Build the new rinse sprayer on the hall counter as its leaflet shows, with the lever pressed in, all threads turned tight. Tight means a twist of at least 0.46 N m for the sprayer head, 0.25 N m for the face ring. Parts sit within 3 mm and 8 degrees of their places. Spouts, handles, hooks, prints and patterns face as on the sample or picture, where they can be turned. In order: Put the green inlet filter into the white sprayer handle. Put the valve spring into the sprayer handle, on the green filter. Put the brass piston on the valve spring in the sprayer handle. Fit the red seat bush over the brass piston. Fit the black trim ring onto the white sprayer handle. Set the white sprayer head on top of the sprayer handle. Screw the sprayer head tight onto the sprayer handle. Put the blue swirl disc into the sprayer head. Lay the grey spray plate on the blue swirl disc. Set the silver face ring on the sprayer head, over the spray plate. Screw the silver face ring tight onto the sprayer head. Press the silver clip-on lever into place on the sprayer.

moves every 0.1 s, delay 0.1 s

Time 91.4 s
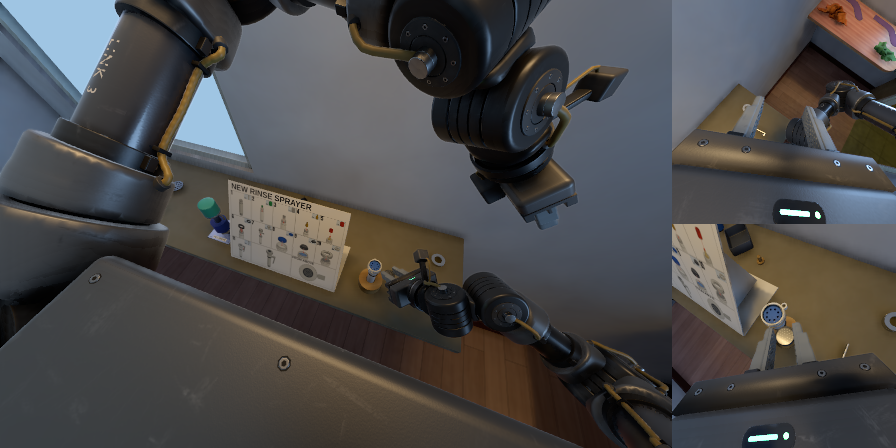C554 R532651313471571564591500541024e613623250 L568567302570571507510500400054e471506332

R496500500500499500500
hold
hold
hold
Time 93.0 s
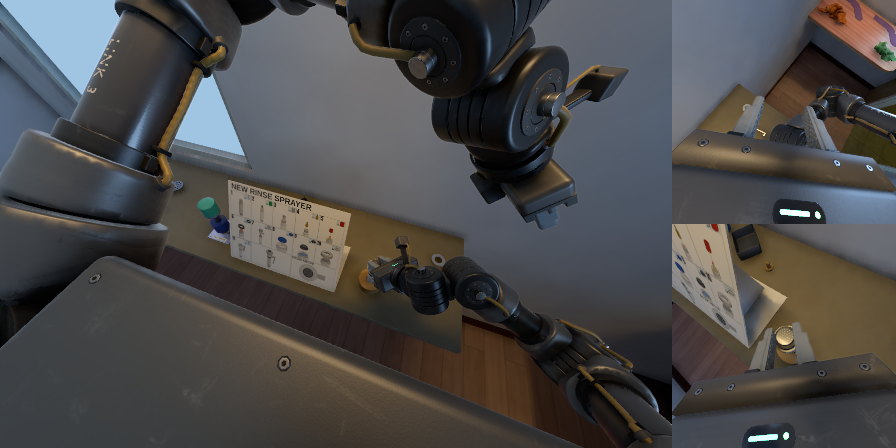C554 R524653322469571563590500544024e606624257 L568567302570571507510500400054e470506332

R500503500
hold
hold
R500501500
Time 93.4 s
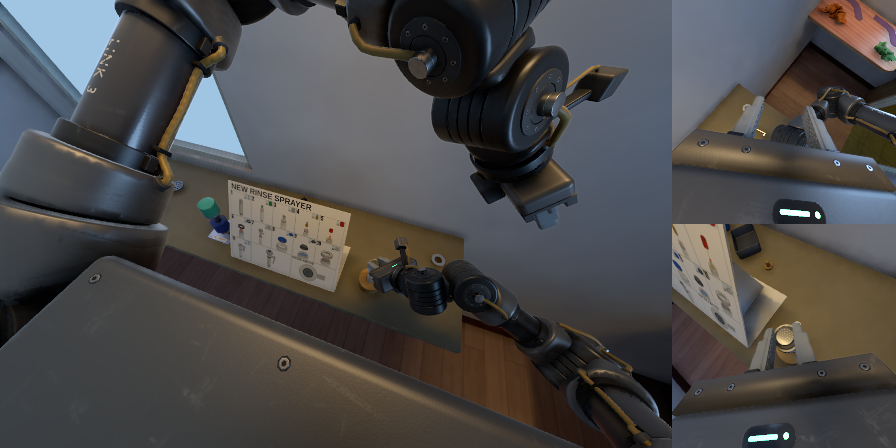C554 R524654322469571563590500544024e606625255 L568567302570571507510500400054e470506332

hold
hold
hold
R500501500500500500510
hold
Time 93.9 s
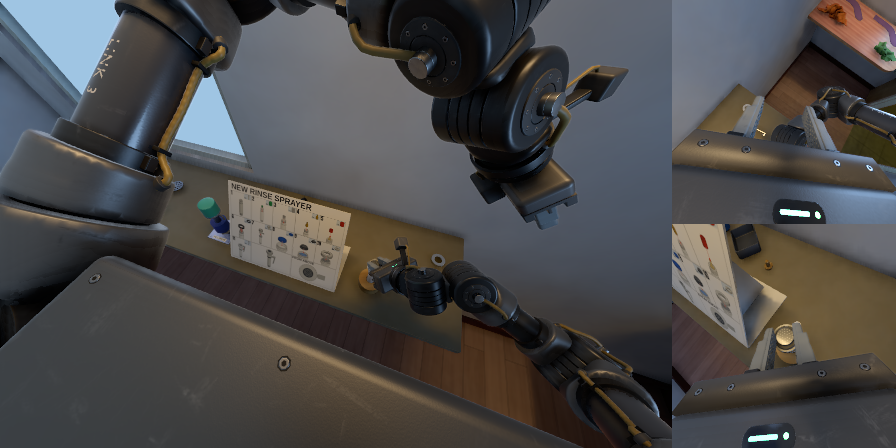C554 R524654322469571563590500544024e606625255 L568567302570571507510500400054e470506332

hold
hold
hold
hold
R502489494500500500538
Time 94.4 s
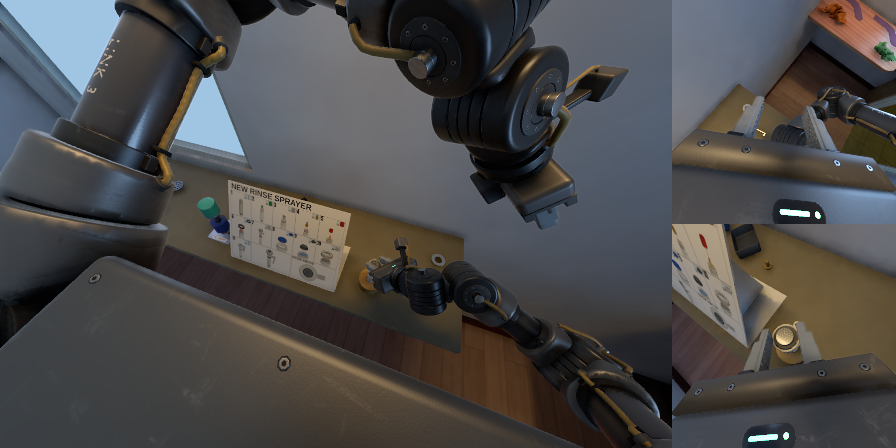C554 R524654322469571563590500544034e606625255 L568567302570571507510500400054e470506332

R505478490
R512474491500503500500e509469535
R522479496499506500500e516458537
R539489506499510500500e531458518
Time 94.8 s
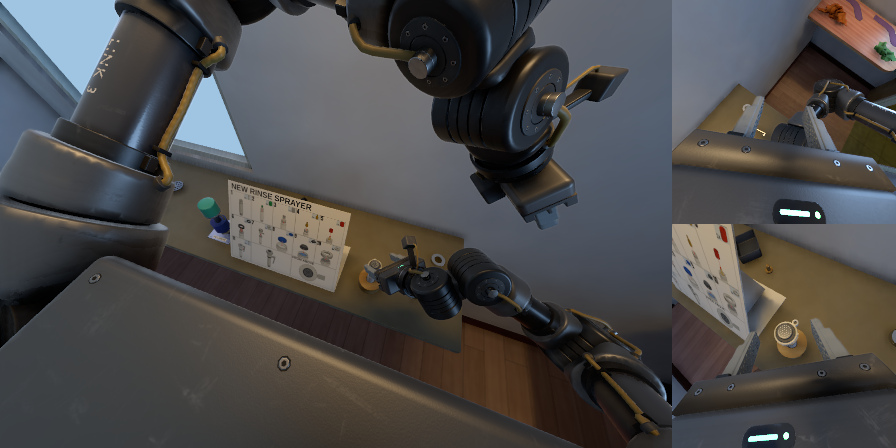C554 R527646319470571564591500542072e608619262 L568567302570571507510500400054e470506332

R555500514499513500500e538473487
R564512519500515500500
R566521520500514500500
R565529520500513500500e520517442
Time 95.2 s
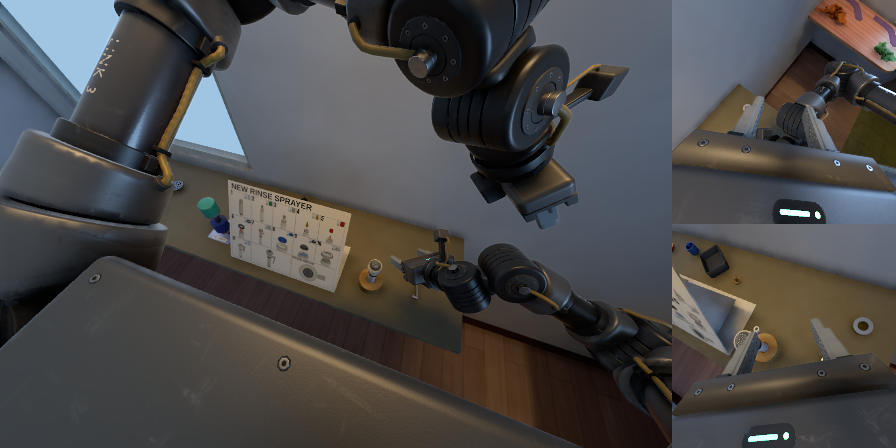C554 R549648325482572568597501525072e621609259 L568567302570571507510500400054e470506332

R561534522501513500500e512514452
R558541522501513499500e507512463
R555544521501512499500e502509475
R550546519501511500500
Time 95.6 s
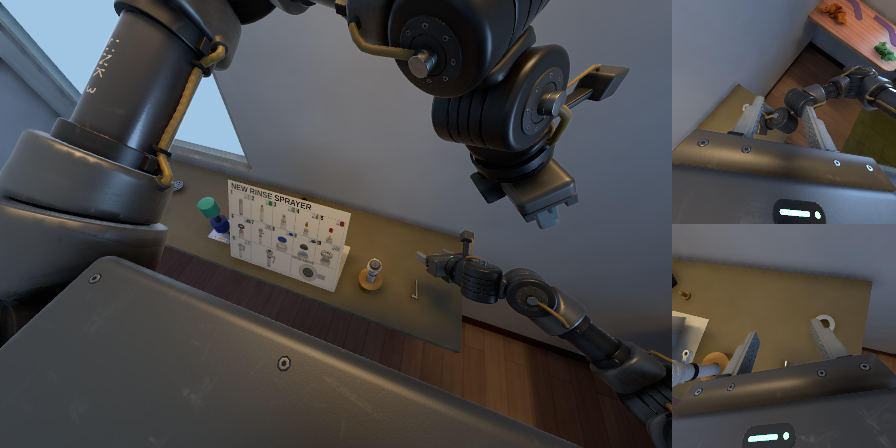C554 R573662334495572569600500507072e627614241 L568567302570571507510500400054e470506332

R543546517501510500500
R530541513500508500500
R517530510500505499500
R506516506500503499500
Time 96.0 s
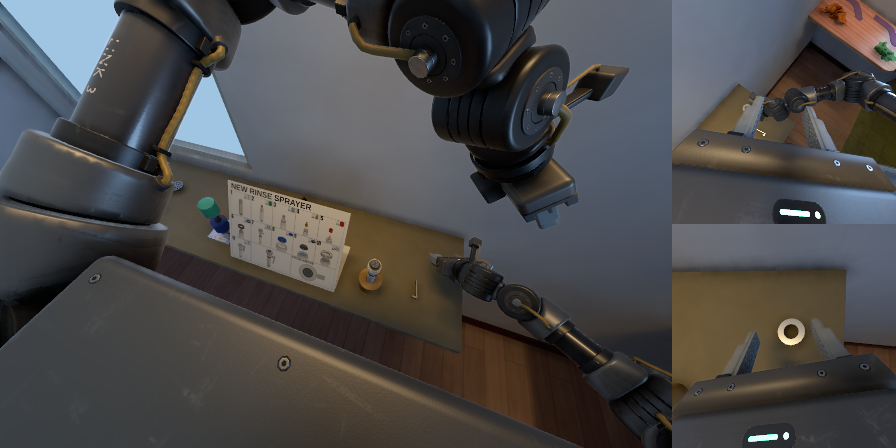C554 R588679340503572570600501495072e625618237 L568567302570571507510500400054e470506332

hold
R499501500
hold
hold
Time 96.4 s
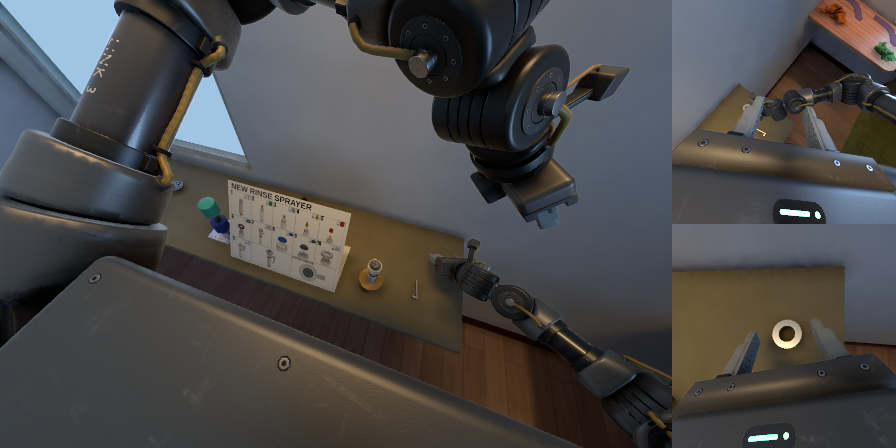C554 R590681341505572570600500493072e623619238 L569567302570571507510500400054e471506332

R500510504501500500490
R500519507
R500522507
R501517506
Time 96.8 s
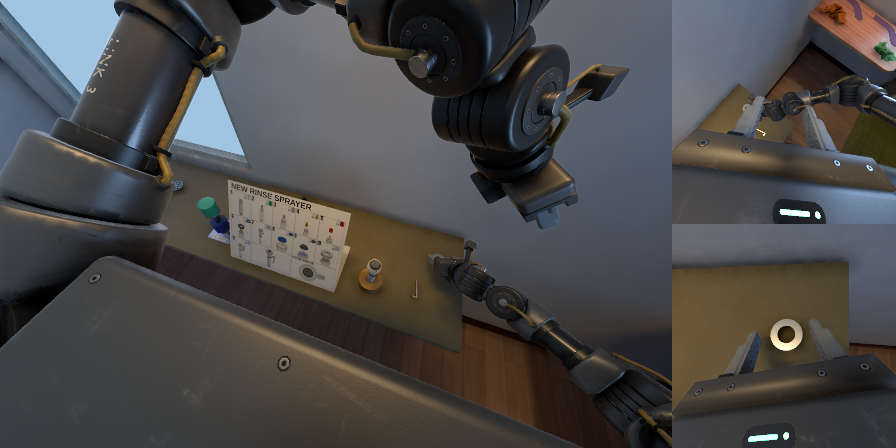C554 R590686342505571570600500493062e621621239 L568567302570571507510500400054e470506332

R500510503
hold
hold
hold
hold
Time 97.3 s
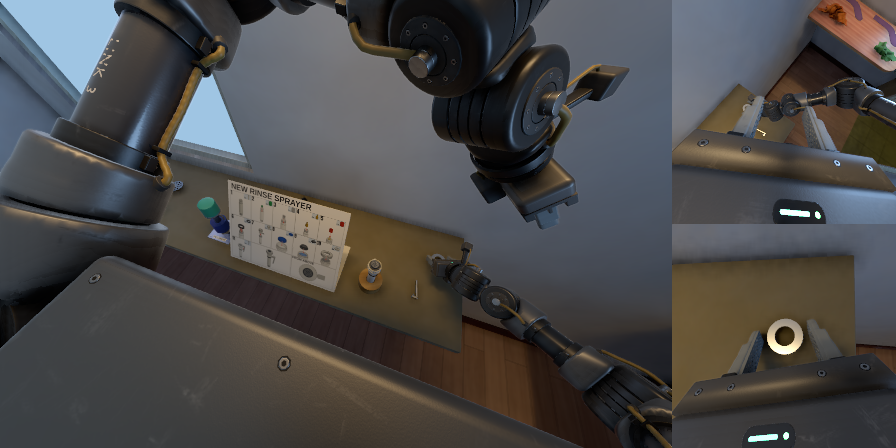C554 R590689344505571570600500493062e619622240 L568567302570571507510500400054e470506332

R500501500
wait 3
R499500500500500501481
hold
R500500500
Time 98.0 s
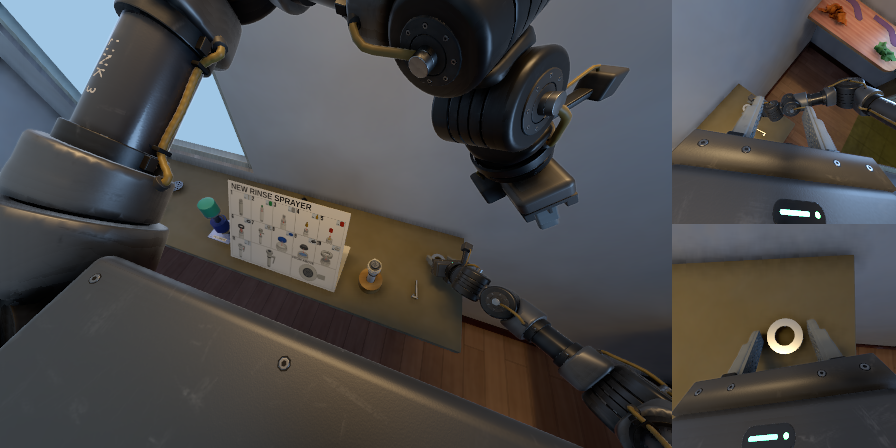C554 R590690344505571570600500493062e619622240 L568567302570571507510500400054e470506332

hold
hold
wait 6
R499500501
hold
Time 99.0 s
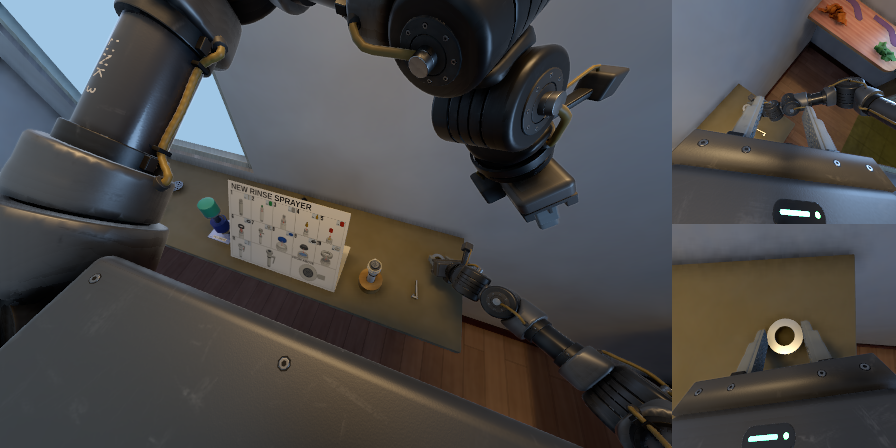C554 R590690344504571570600501493047e619622240 L568567302570571507510500400054e470506332

hold
hold
R500489498
R499478495500499500500
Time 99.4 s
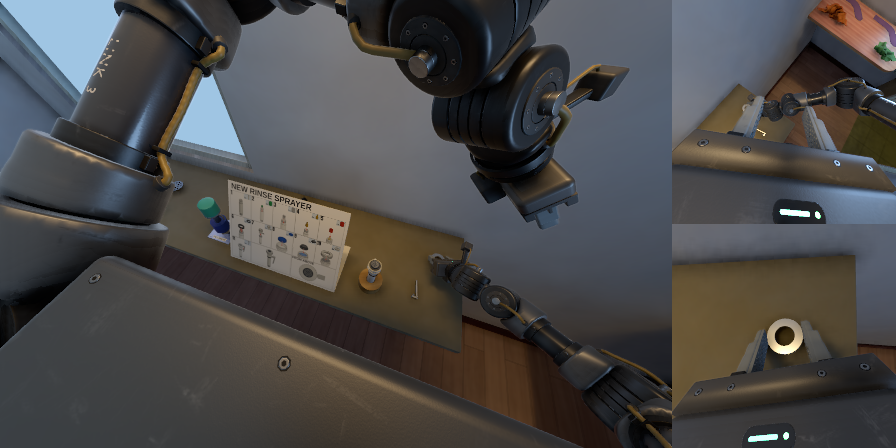C554 R590689344504571570600501493047e619622240 L568567302570571507510500400054e470506332

R494470492500497500500
R485469488500494500500
R472467481500491500500
R459466474500488500500
